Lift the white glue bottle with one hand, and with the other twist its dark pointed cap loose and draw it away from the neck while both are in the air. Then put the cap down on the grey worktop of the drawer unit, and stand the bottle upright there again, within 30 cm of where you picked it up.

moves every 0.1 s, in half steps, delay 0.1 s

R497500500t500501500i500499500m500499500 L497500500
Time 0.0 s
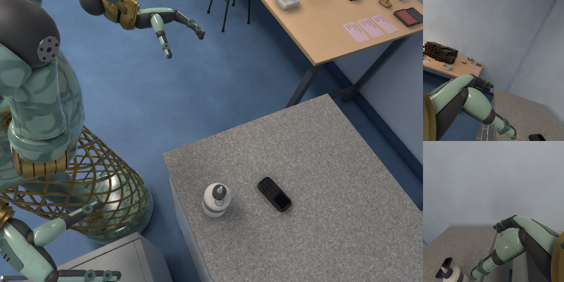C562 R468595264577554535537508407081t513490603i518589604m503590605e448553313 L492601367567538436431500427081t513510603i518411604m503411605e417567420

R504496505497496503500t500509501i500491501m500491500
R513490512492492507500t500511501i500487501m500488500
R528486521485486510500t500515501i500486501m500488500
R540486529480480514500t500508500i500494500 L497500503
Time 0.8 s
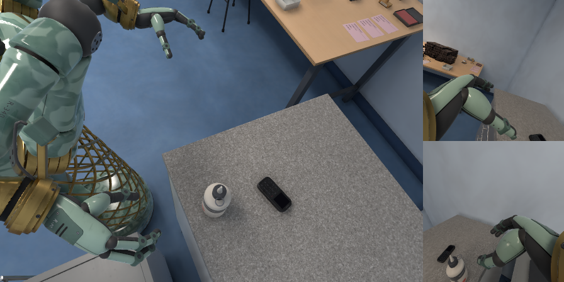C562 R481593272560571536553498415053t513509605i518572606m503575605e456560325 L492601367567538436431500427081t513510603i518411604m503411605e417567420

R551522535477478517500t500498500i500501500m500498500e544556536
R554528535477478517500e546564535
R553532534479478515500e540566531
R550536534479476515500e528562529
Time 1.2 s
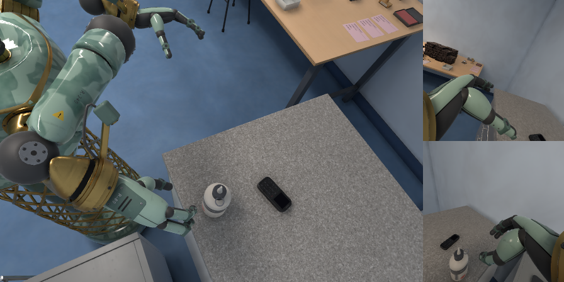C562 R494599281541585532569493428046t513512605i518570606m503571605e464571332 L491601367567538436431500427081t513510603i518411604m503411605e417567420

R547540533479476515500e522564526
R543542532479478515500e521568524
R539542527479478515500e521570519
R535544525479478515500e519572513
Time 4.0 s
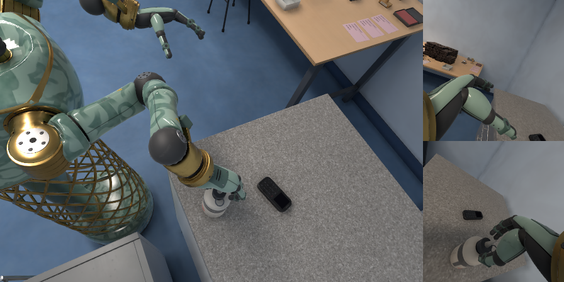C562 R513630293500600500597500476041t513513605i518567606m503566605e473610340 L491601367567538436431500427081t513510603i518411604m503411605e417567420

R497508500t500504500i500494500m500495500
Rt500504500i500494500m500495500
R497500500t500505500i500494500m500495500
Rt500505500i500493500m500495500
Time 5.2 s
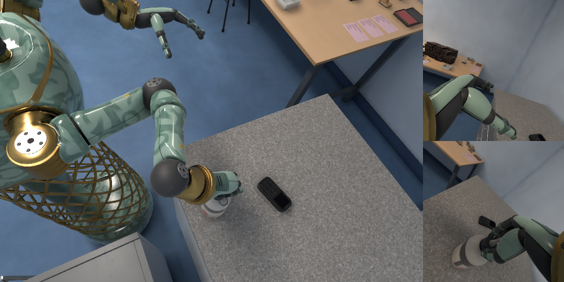C562 R513633293500600500595500530022t513521604i517556605m503555605e479603332 L491601367567538436431500427081t513510603i518411604m503411605e417567420

R497498500499404498500t501520494e510424441
R497500503499404498500e505432438
R497500503499402498500e501444436
R496500501499402498500e498456433
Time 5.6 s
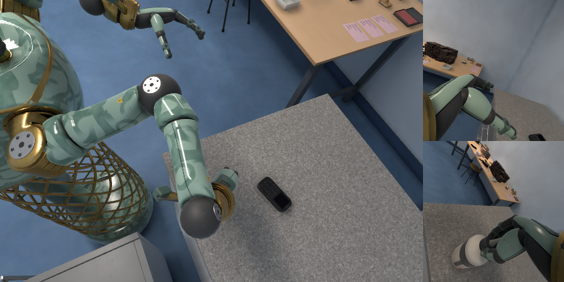C562 R513633293499600501551500586022t514521604i517556605m503555605e482586319 L491601367567538436431500427081t513510603i518411604m503411605e417567420

R496500501499404498500e498468433
R497500500499404498500e501484436
R498500501500404500500e506502442
R498498501499406498500e510518457
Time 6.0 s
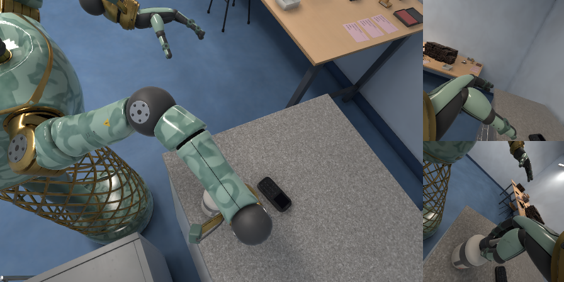C562 R513633293499600500480500598022t514521604i517556605m504555605e481578304 L491601367567538436431500427081t513510603i518411604m503411605e417567420

R496498501500408497500t500520494
R493500501500410500500e514532485
R491500502498424501500e509520477
R493498501499442498500e504512480
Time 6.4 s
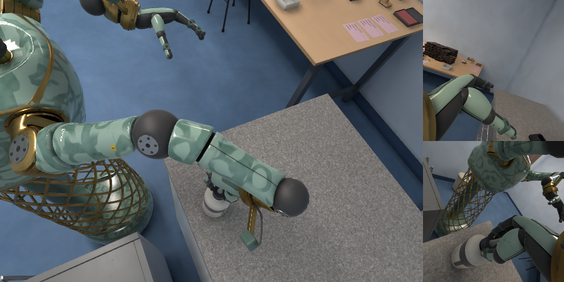C562 R513633293499600500421499561022t513521604i518556605m504555605e483582298 L492601367567538436431500427081t513510603i518411604m503411605e417567420

R493498501500466497500
hold
hold
hold
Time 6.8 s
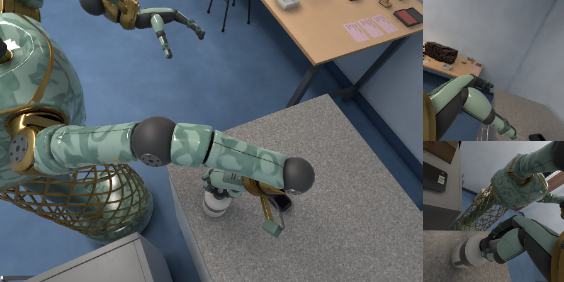C562 R513632293500600500407500536022t512521604i518556605m504556605e483582296 L492601367567538436431500427081t513510603i518411604m503411605e417567420

hold
hold
R491500502
hold
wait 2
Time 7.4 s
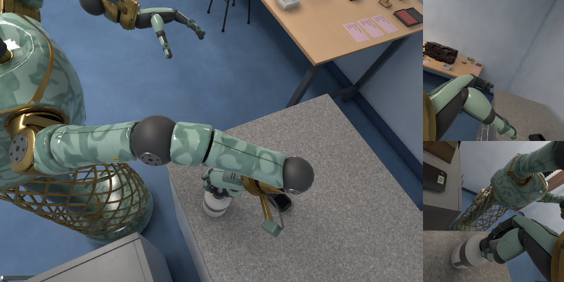C562 R513632293500600500407500537022t512521604i518556605m504556605e483582296 L491601367567538436431500427081t513510603i518411604m503411605e417567420

Lt512493502i500495498m500498500
Lt538470498i502485492m500488498
Lt550444484i503478487m500474491
Lt537426467i504475481m500468484
Lt503428461i503482485m500474484
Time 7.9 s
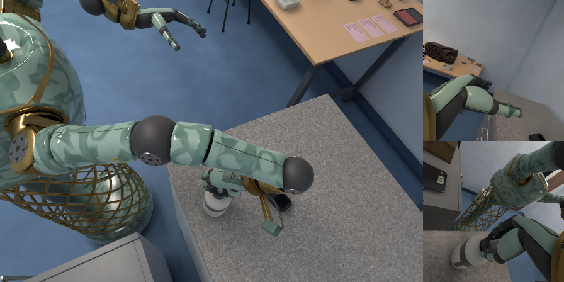C562 R513632293500600500407500537022t512521604i518556605m504556605e483582296 L492601367567538436431500427075t547487603i519400599m503399603e417567420

Lt487451471i502490490
Lt486478486m500494494
Lt491492496i500503501m501500500
Lt498499500i499520508m501514509
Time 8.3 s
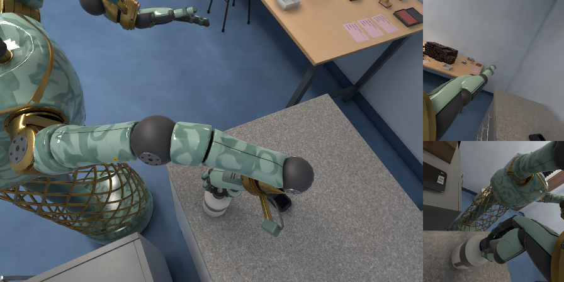C562 R513632293500600500407500537022t512521604i518556605m504556605e483582296 L492601367567538436431500427026t554417564i522384587m503373588e417567420

Lt500502502i498538506m501537513
Rt503521494m500493498 Lt502503503i498541498m500547507
Lt503503502m500538499
Lm500521495
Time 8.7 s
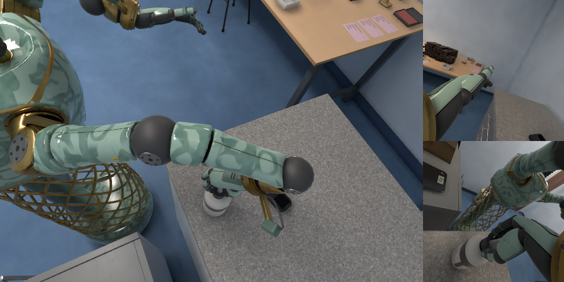C562 R513632293500600500407500537022t512521604i518556605m503556605e483582296 L492601367567538436431500427000t552417565i520420595m504406600e417567420

Lt501501501i500505497m500509497
R493500501 Lt500501501m500505497
Rt502517495i500489497m500495498
Rt501506498i500496499m500498499
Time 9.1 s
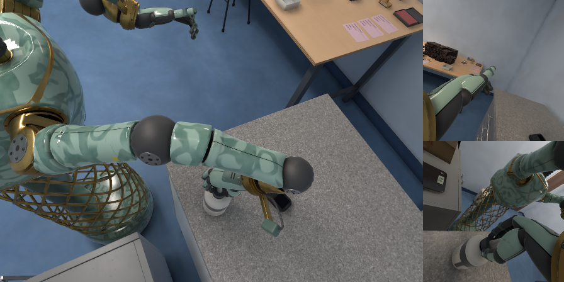C562 R513632293500600500407500537022t512521605i518556605m503555605e483582296 L492601367567538436431500427000t554419567i519432589m504428595e417567420

Rt500499500i500501500m500501500
Rt500498500i499502500m500502500
Rt500497500i500503500m500504500
Rt500497500i500504500m500504500
Rt501490500i500511500m500511500
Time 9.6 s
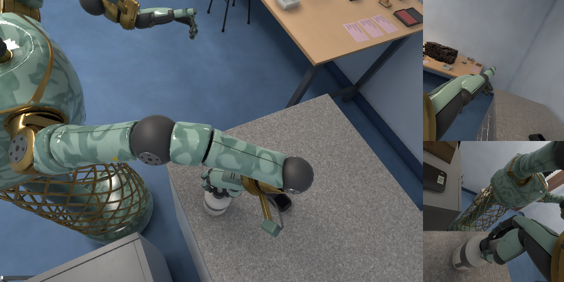C562 R513632293500600500407500537027t512518605i517558605m503558605e483582296 L492601367567538436431500427000t554420567i520432588m504429593e417567420

Rt501482500i500518500m500518500
Rt501477500i500524500m501523500
Rt500479499i500521499m501522500
R494498502
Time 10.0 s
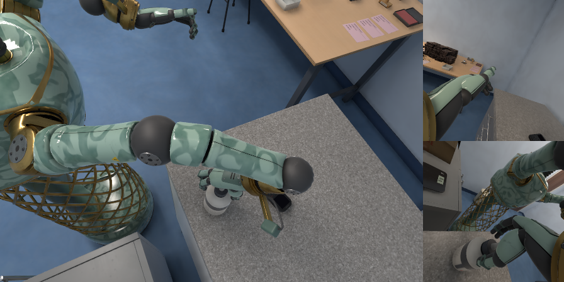C562 R513632293500600500407500537061t513502605i518576606m503575606e483582296 L492601367567538436431500427000t554420567i520432588m504429593e417567420

hold
hold
R493500501
hold
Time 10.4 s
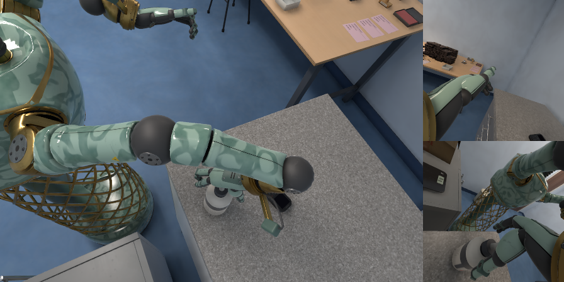C562 R513632293500600500407500537081t512490603i518588605m504589605e483582296 L492601367567538436431500427000t554420567i520432588m504429593e417567420

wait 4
R493498501
hold
R494498502
R494496502
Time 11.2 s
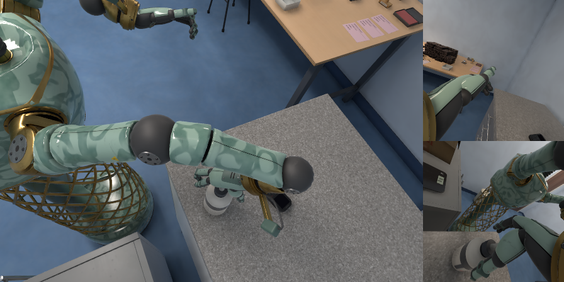C562 R513632293500600500407500537081t512489603i518588605m504589605e483581296 L492601367567538436431500427000t554420567i520432588m504429593e417567420

R493490501500512500500
R494484500500526500500e499502480
R494478500500534500500
R493472501500536500500
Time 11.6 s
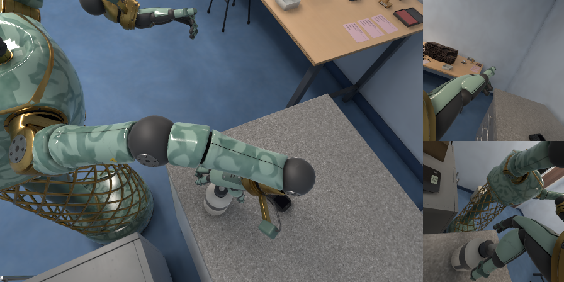C562 R513630293500600500411500545081t512489603i518588605m504589605e482581294 L492601367567538436431500427000t554420567i520432588m504429593e417567420

R493470504500538500500
R494472502500540500500e495488497
R494482502500554500500e488480495
R494492502500570500500e475466490
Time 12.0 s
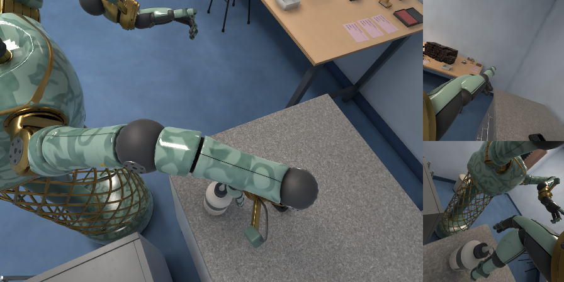C562 R513624293500600500428500569081t512489603i518588605m504589605e480577292 L491601367567538436431500427000t554420567i520432588m504429593e417567420

R494498502500586500500e465456490
R494500502500600500500
R496500501500606500500
R496498501500606500500
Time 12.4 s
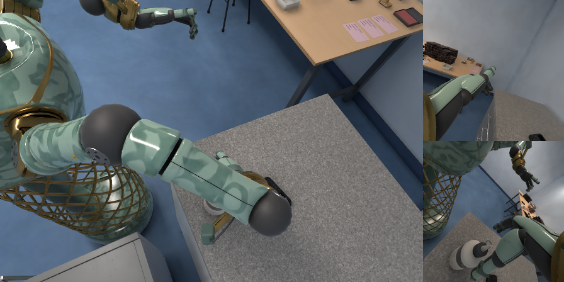C562 R513623293500600500484500599081t512489603i518588605m504589605e471566291 L492601367567538436431500427000t554420567i520432588m504429593e417567420

R496500501501606502500
R496500501501604502500
R496500501498604501500
R496500501498604501500e472492593
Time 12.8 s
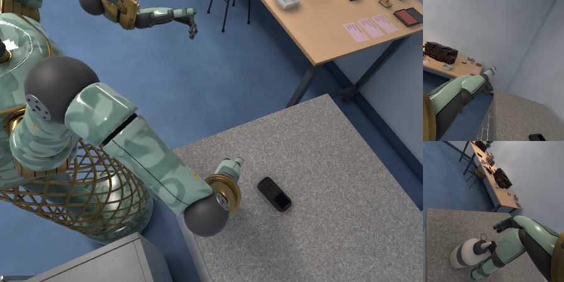C562 R513623293500600501560499580081t512489603i518588605m504589605e460557300 L491601367567538436431500427000t554420567i520432588m504429593e417567420

R496500501500590500500
R497502500500570500500
R498504494508540501500 L500502500499504498500
R497508490517516501500 L502504499499506498500
